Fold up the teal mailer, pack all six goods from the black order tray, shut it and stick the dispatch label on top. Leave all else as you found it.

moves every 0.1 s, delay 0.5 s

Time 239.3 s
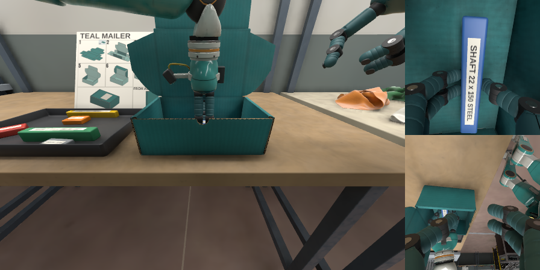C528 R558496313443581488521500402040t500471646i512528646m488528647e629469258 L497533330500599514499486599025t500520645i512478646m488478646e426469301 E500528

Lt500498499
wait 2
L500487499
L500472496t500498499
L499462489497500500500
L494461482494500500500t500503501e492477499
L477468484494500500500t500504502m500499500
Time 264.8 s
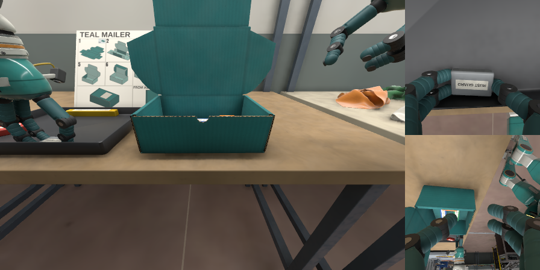C528 R558495313443581488521500402040t500471646i512528646m488528647e629468259 L420534307500600500599500490049t500532645i512467646m488467646e367458259 E500528

L500473499
L500469500
L500467500
L500472500t500475493i500522495
L500481500
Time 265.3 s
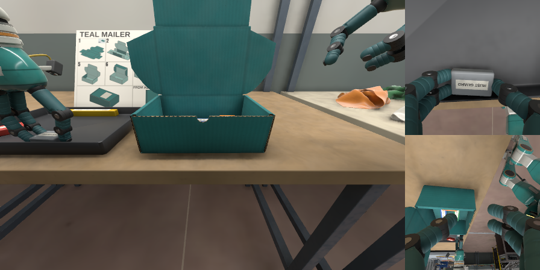C528 R558495313443581488521500402040t500471646i512528646m488528647e629468259 L420529307500600500599500490049t500533645i512467646m488467646e367456258 E500528

L500490500
hold
Li500521495m500520495
hold
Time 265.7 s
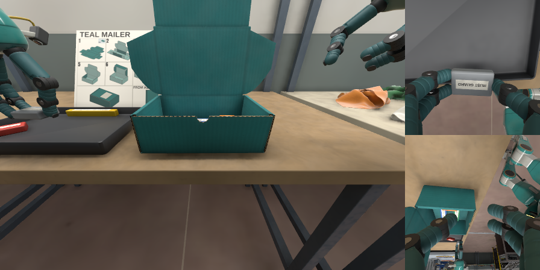C528 R558495313443581488521500402040t500471646i512528646m488528647e629468259 L420514307500600500599500490049t500533645i512467646m488467646e366451256 E500528

L501501501500499500500t500475493
L505500502500493500500t500476493i500520496
L510500504500486500500
L516500505500480500500e508501515
L519500506500476500500
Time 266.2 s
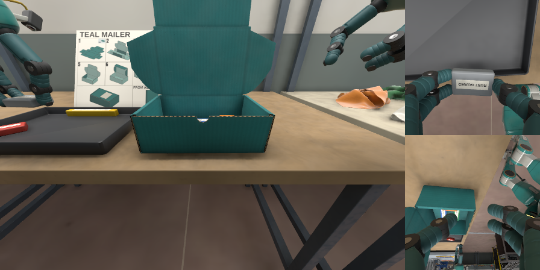C528 R558495313443581488521500402040t500471646i512528646m488528647e629468259 L420512307500600500599500490049t500533645i512467646m488467646e367450256 E500528

L520500507500474499500
L521501506500473499500
L521499507500472499500
L521499507500473499500
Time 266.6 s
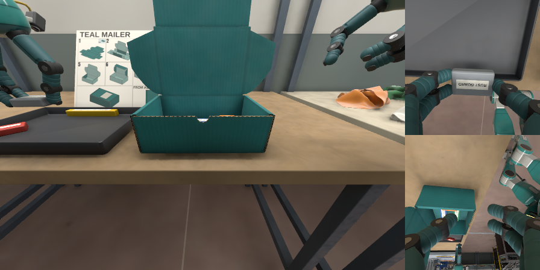C528 R558496313443581488521500402040t500471646i512528646m488528647e629468259 L424513309500600500600500509049t500533645i512467647m488467646e369451260 E500528

L521500506500473500500
L521500506500473500500
L521500506500473499500e514500516
L520499507500473499500
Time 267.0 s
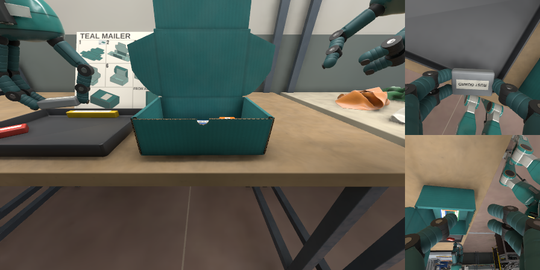C528 R558496313443581488521500402040t500471646i512528646m488528647e629469258 L432513311500600500590500543049t500533645i512467647m488467646e372453266 E500528

L521499507500473499500
L523500506500473500500
L527500507500473500500
L534500508500474499500
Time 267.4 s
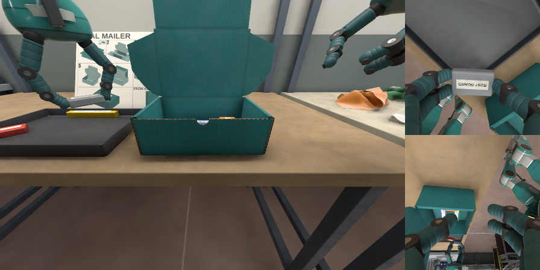C528 R558496313443581488521500402040t500471646i512528646m488528647e629469258 L441513314500600500566500575049t500533645i512467647m488467646e378456274 E500528

L543500507501479499500
L550500506501484499500
L553500505501491500500
L553500505502496500500e546499521
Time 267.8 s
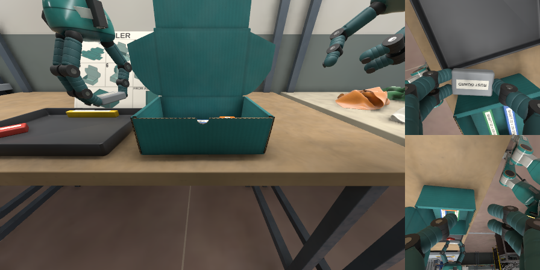C528 R558496313443581488521500402040t500471646i512528646m488528647e629468259 L452512318500600500525500597049t500533645i512467647m488467646e387456283 E500528

L552500504e546497517
L550501504502500499500
L540513502503500499500
L526524501503500500500
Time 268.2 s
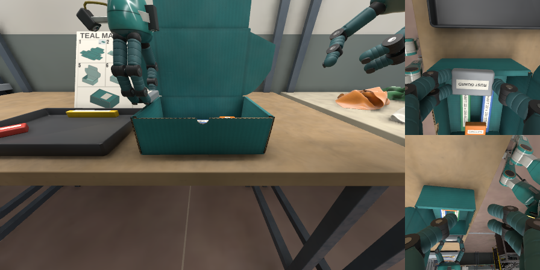C528 R558496313443581488521500402040t500471646i512528646m488528647e629468259 L473512321500600501501499600049t500533645i512467647m488467646e404458294 E500528

L512527500502500500500
L503524500502500499500
L500522500
L499519500
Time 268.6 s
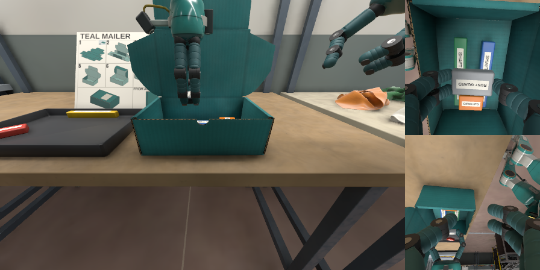C528 R558496313443581488521500402040t500471646i512528646m488528647e628469258 L494515323500600504499496600049t500533645i512467647m488467646e423459300 E500528

L500511501
Lt500482496i500515497m500514497
Lt500494499i500505499m500505499
Lt500501500i500499500m500499500
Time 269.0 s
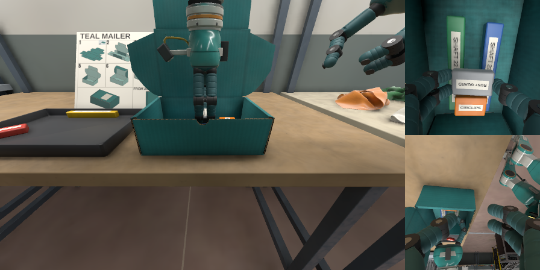C528 R558496313443581488521500402040t500471646i512528646m488528647e629469258 L497526323500600507499493600049t500533645i512467647m488467646e425465301 E500528

Lt500502500i500498500m500498500
Lt500502500i500496501m500496500
Lt500502500i500496501
Li500496501m500496500
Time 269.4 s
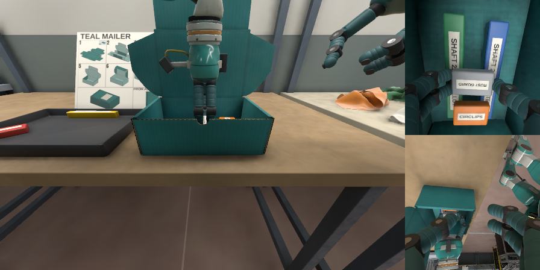C528 R558496313443581488521500402040t500471646i512528646m488528647e629469258 L497528323500600507499493600050t500534645i512467646m488467646e425466301 E500528

Li500495501
Li500494501m500497501
Li500493501
Li500493501
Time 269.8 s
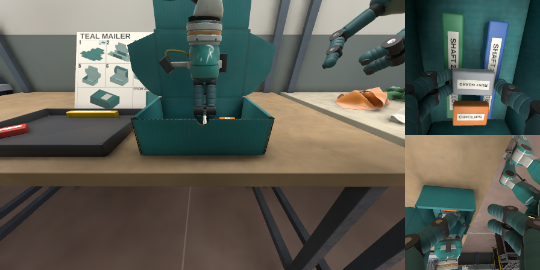C528 R558496313443581488521500402040t500471646i512528646m488528647e629469258 L497528323500600507499493600054t500537645i512466646m488465646e425466301 E500528

Li500493501m500497500
Li500493501
hold
Li500493501
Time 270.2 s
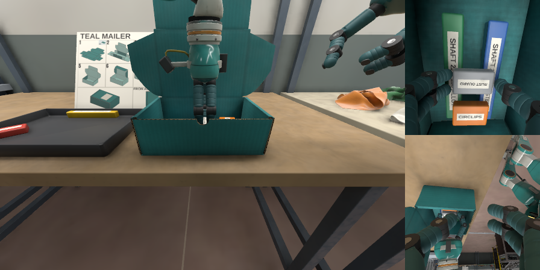C528 R558496313443581488521500402040t500471646i512528646m488528647e629469258 L497528324500600507499493600057t500538645i512465646m488463646e425466301 E500528

L499500499
L499490499
L498477499500500500500m500501500
L492467497498500500500i500502500m500502500
L482466495496500500500t500501500i500504499
L465478496497500500500
L451492497498500500500
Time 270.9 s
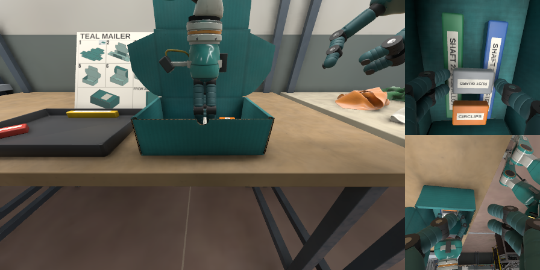C528 R558496313443581488521500402040t500471646i512528646m488528647e629469258 L497528323500600507499493600059t500538645i512462646m488461646e425466301 E500528

L446498498498501500500i500502500
L446498498498502501500
L446498499499507501500
L447499501499514501500
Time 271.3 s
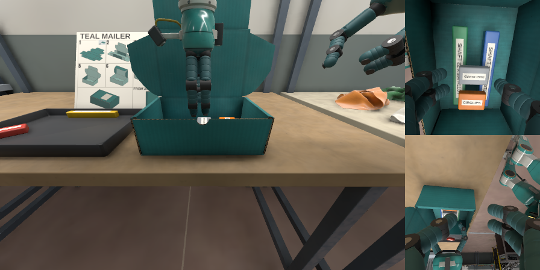C528 R558496313443581488521500402040t500471646i512528646m488528647e628469258 L493516322500600504499496600060t500538645i512459647m488462646e421460300 E500528

L452499503499520501500
L460500505499525501500
L469500506500527501500e482496485
L475500506500528501500e488495489
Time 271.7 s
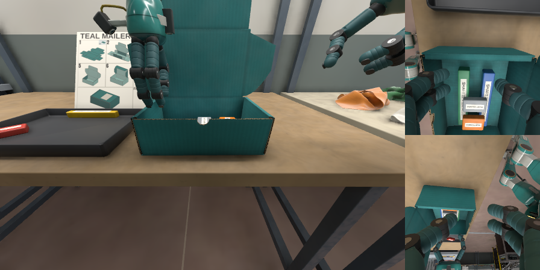C528 R558496313443581488521500402040t500471646i512528646m488528647e629469258 L468513320500600501502499600059t500539645i512462646m488462646e397458290 E500528

L477500507500528501500
L477500507500527501500
L476500506500527501500
L475500505500528501500
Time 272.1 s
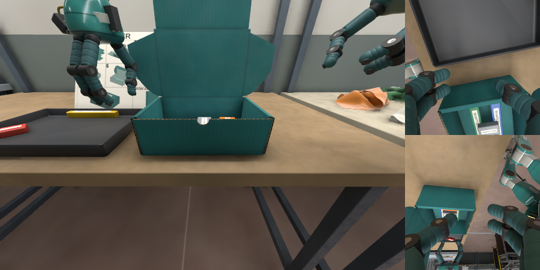C528 R558496313443581488521500402040t500471646i512528646m488528647e629469258 L448513322500600500534500594059t500539645i512462646m488462646e385457281 E500528

L474500504500528500500
L471500504500528500500
L468501503500527501500
L465501502500527501500
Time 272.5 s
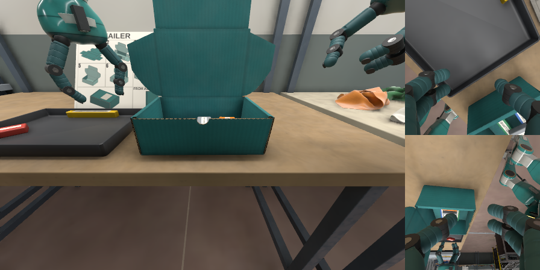C528 R558496313443581488521500402040t500471646i512528646m488528647e629469258 L438513324500600500569500572059t500539645i512463646m488462646e380456277 E500528

L461500501500528501500
L459499501500528500500
L458500500500528500500
L458501500500528501500
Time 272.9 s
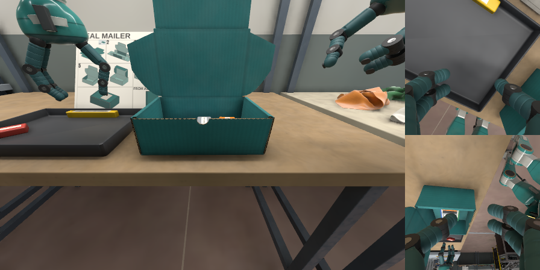C528 R558496313443581488521500402040t500471646i512528646m488528647e629469258 L428513326500600500591500542059t500539645i512463646m488462646e377456273 E500528

L458500500500528501500
L457500500500528501500
L458500500500527501500
L461501500500525501500
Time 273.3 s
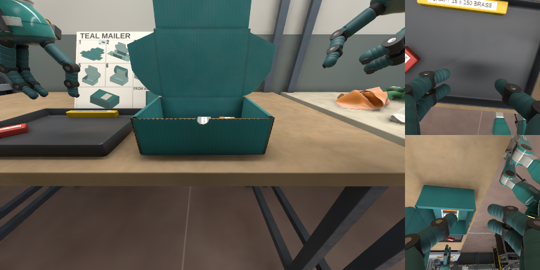C528 R558496313443581488521500402040t500471646i512528646m488528647e629469258 L409512327500600500600500496059t500539645i512463646m488462646e370454262 E500528

L469500500500521500500e498496493
L478500500500515500500e499495496
L488500500500508501500
hold
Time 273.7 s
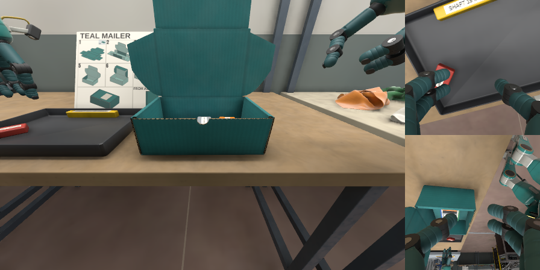C528 R558496313443581488521500402040t500471646i512528646m488528647e629469258 L390513327500600500590500456059t500539645i512463646m488462646e366453256 E500528

hold
hold
L499513498t500497500i500502500m500502500
L498526496500501500500t500490499i500507500m500507500
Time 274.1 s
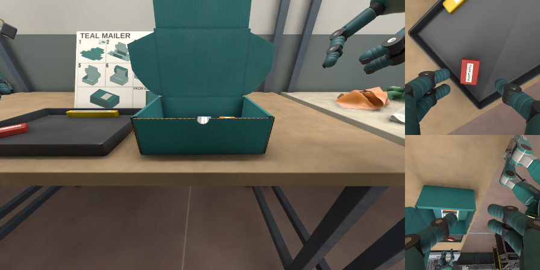C528 R558496313443581488521500402040t500471646i512528646m488528647e629469258 L379512327500600500575500434059t500539645i512463646m488462646e365451254 E500528

L497532496t500495500i500505500m500505500
L498531497500501500500t500498500i500501500m500501500
L499527497t500490498i500509499m500509499
L500522498t500500501i500501500m500501500
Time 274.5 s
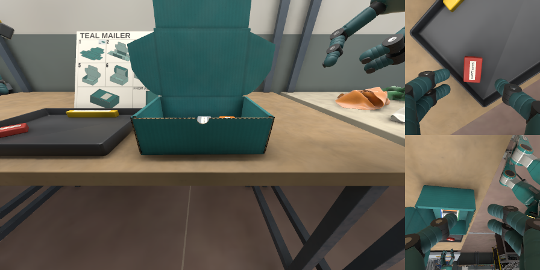C528 R558496313443581488521500402040t500471646i512528646m488528647e629469258 L378513326500600500573500432059t500539645i512463646m488462646e365451254 E500528

L501515498
L503511497t500505501
L505507496
L505504495
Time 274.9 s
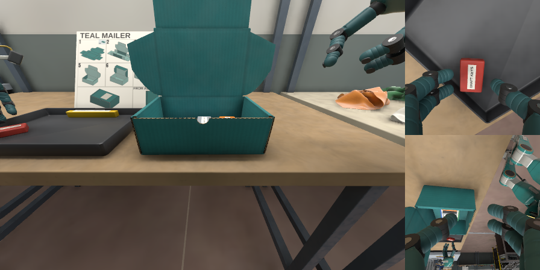C528 R558496313443581488521500402040t500471646i512528646m488528647e629468258 L377528325500600500573500431047t500532645i512468646m488467646e365455253 E500528

L503504496
L502506498
L501505499
hold
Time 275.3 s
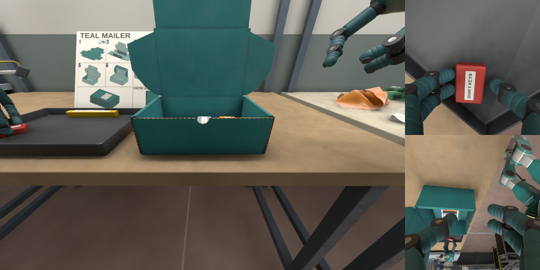C528 R558496313443581488521500402040t500471646i512528646m488528647e629468258 L378533324500600500573500431046t500532646i512469646m488469646e364457253 E500528

hold
L500502501t500497500i500504500m500504500
L499500501t500496500
Li500505500m500504500
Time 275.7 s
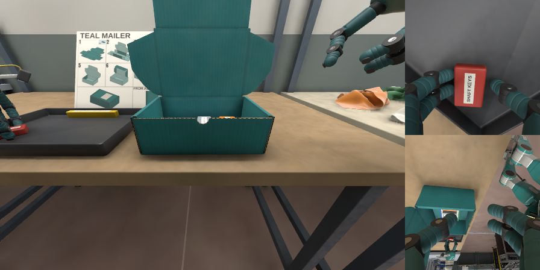C528 R558496313443581488521500402040t500471646i512528646m488528647e629469259 L379534322499600500573500431047t500532645i512468646m488468646e364457253 E500528

L499500501t500496500i500504500m500504500
Lt500496500i500504500m500504500
L500498501i500504500m500504500
L500491500t500496499
L500482500t500484495i500512497m500512497
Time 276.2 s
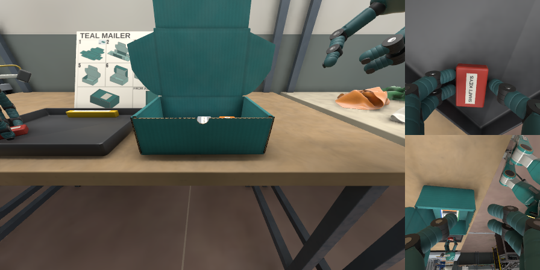C528 R558496313443581488521500402040t500471646i512528646m488528647e629469259 L379534322500600500573500431042t500530645i512471646m488471646e364457253 E500528

L500476500t500473489i500520493m500520493
L500473500t500470487i500523492m500523492
L500469500t500470487i500524491m500524491
L500467500m500524492
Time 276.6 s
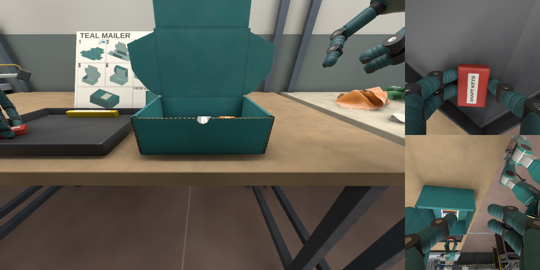C528 R558496313443581488521500402040t500471646i512528646m488528647e629468258 L379533322500600500573500431037t500528645i512474647m488474647e364456252 E500528

L500473500t500471488
L500481500
L500490500
hold
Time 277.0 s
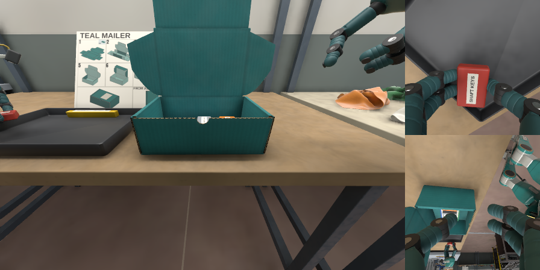C528 R558496313443581488521500402040t500471646i512528646m488528647e629468258 L379521322500600500573500431034t500525644i512475646m488475646e364452251 E500528

L500500500
hold
L502500500
L514499500502495499500
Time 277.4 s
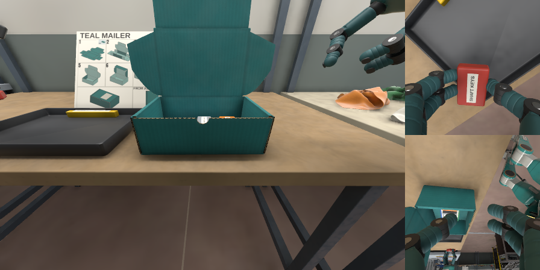C528 R558496313443581488521500402040t500471646i512528646m488528647e629468258 L379512322500600500572500431034t500525644i512475646m488475646e364450250 E500528

L528499499503490499500
L540499497504486498500
L549498497505483497500e502498504
L552498497505482497500e504497508
L553498497505482498500
L554499497505481497500
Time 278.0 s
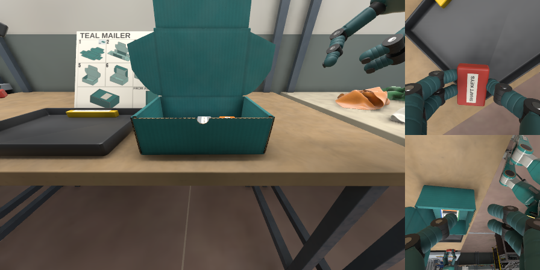C528 R558496313443581488521500402040t500471646i512528646m488528647e629468258 L383512322500600502576501435034t500525644i512475646m488475646e364450250 E500528

L554498497505481497500t500472489m500523492
L554498497504482497500
L554498498504483497500
L553499499504485497500
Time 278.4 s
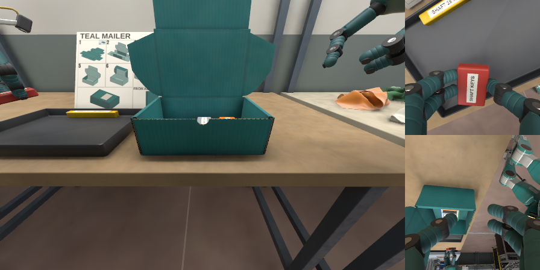C528 R558496313443581488521500402040t500471646i512528646m488528647e629469258 L401512321502600508588502453034t500525644i512475646m488475646e365450252 E500528

L553499499503488498500e527507536
L554499500502491498500e533506538
L554499501501494498500e537507537
L554500502500497499500e541507536
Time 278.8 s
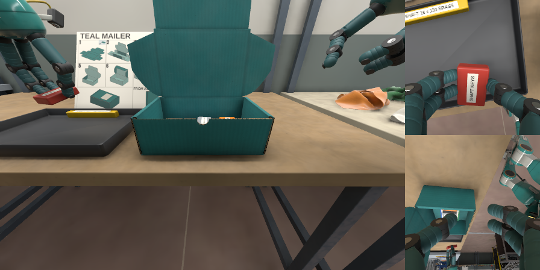C528 R558496313443581488521500402040t500471646i512528646m488528647e629469258 L425511320501599515598502479034t500525645i512475646m488475646e369453262 E500528

L553500503
L553500503
L551502504
L539513506
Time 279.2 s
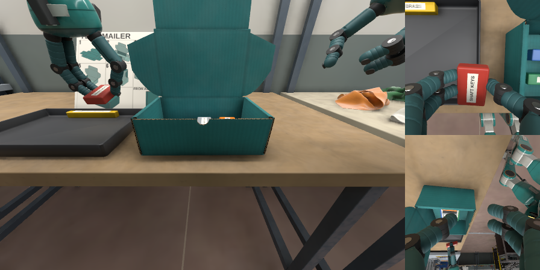C528 R558496313443581488521500402040t500471646i512528646m488528647e629469258 L448511320500598520600500498034t500525645i512475646m488475646e381456277 E500528

L526525507
L512528506
L503525504
L500521502
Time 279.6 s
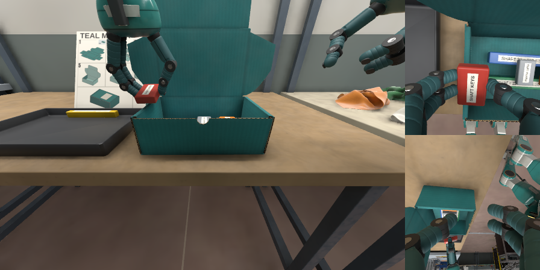C528 R558496313443581488521500402040t500471646i512528646m488528647e629469258 L474511322500598520600500500034t500525645i512475646m488475646e405460295 E500528

L500518501
L500511501
Lt500479493i500517495m500517495
Lt500493498i500506499m500506499
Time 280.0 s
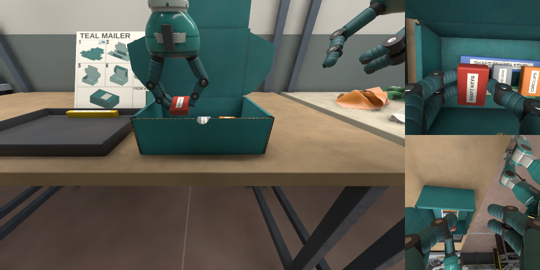C528 R558496313443581488521500402040t500471646i512528646m488528647e629469258 L484520325500598520600500500034t500525645i512475646m488475646e411466297 E500528

Lt500501500i500499500m500499500
Lt500502500i500498500m500498500
Lt500502500i500497500m500497500
hold
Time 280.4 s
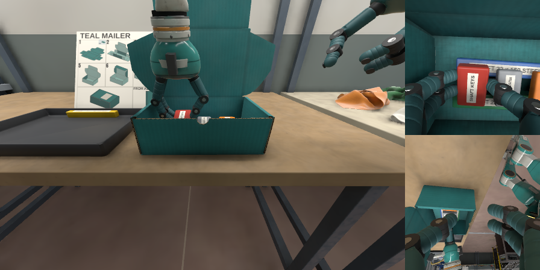C528 R558496313443581488521500402040t500471646i512528646m488528647e629469258 L484527325500598520600500500034t500525645i512475646m488475646e412469297 E500528

Lt500501500m500498500
Li500499500
Lt500502500i500499500
hold
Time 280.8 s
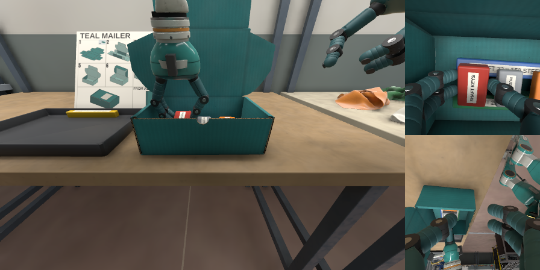C528 R558496313443581488521500402040t500471646i512528646m488528647e629469258 L484527325500598520600500500038t500528645i512473647m488473646e411469297 E500528

Li500499500
hold
hold
L500488500
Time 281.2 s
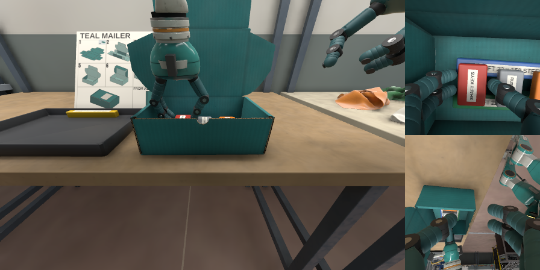C528 R558496313443581488521500402040t500471646i512528646m488528647e629469258 L484527325500598520600500500041t500529645i512471647m488471646e411469297 E500528

L499476498500499500500
L493469493500497500500
L485468488500494499500
L470479490499486497500m500499500
L457493495498478496500e461492481
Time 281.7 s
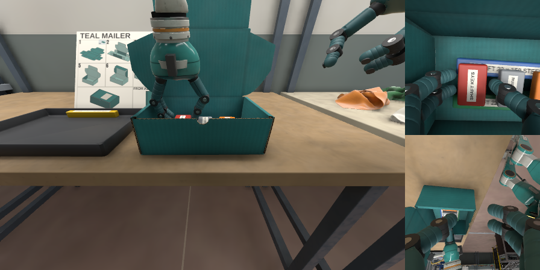C528 R558496313443581488521500402040t500471646i512528646m488528647e629469258 L484527325500598520600500500043t500531645i512470647m488471646e411469297 E500528

L451500498498475495500
L453500500498475495500
L456501504498475495500
L460500508498475495500
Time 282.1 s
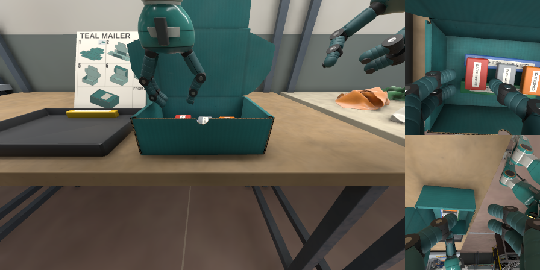C528 R558496313443581488521500402040t500471646i512528646m488528647e628469258 L480514322500598521600499505043t500531645i512470647m488470646e408462296 E500528

L461500512498474496500
L464500514499475496500
L465501517499475496500
L466501519499475496500
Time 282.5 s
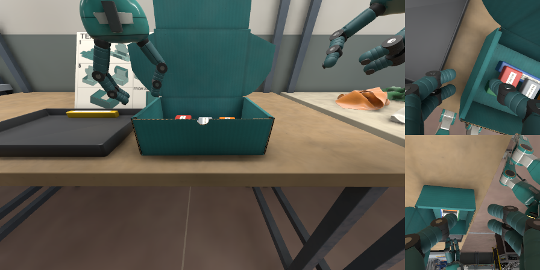C528 R558496313443581488521500402040t500471646i512528646m488528647e629469258 L461513321500598518591493540044t500531645i512470647m488470646e391460286 E500528

L464501523500475496500
L461502526500475496500i500501500e493497492
L460503527499477497500t500497500i500503500m500502500e496498495
L460503529500479497500t500499500i500501500e499501499
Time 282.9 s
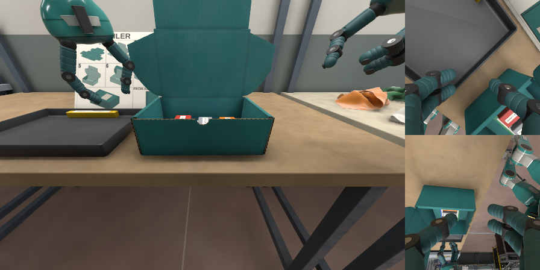C528 R558496313443581488521500402040t500471646i512528646m488528647e629469258 L442513326500599516565488575044t500531645i512470647m488470646e379459276 E500528

L462504531500482498500t500495499i500504499m500504499
L464506529499484498500t500500501i500499500m500501500
L472503523500488499500i500499500
L480502516501491499500t500502501m500499501
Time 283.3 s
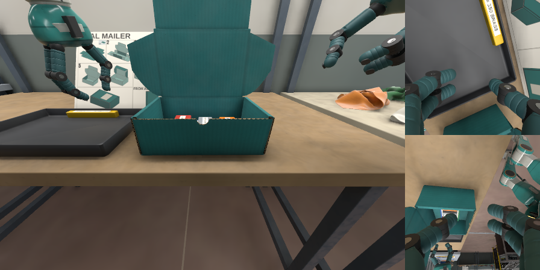C528 R558496313443581488521500402040t500471646i512528646m488528647e629469258 L428513335500599515536485592044t500531645i512470647m488470646e376459273 E500528

L490501508
hold
L500500500500500501500
hold
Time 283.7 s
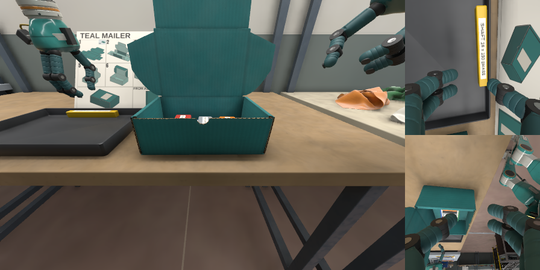C528 R558496313443581488521500402040t500471646i512528646m488528647e629469258 L411515348501599514508486599038t500528645i512473646m488472646e377460274 E500528

hold
L501501499500507501500t500503500i500497500m500497500
L501501497500515503500t500504500i500496500m500496500
L501502495500521504500t500509500i500491500m500491500
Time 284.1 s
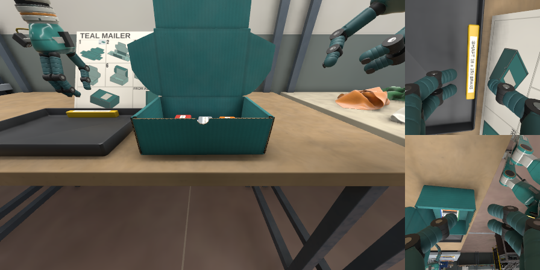C528 R558496313443581488521500402040t500471646i512528646m488528647e629469258 L406515352500599515499485599041t500529646i512472646m488471647e378461275 E500528

L501503493501525505500t500503500i500497500m500497500
L501503493501527505500t500510500i500490500m500490500
L502503493500528505500t500503500i500496500m500497500
L502502494500527505500t500511500i500489500m500489500
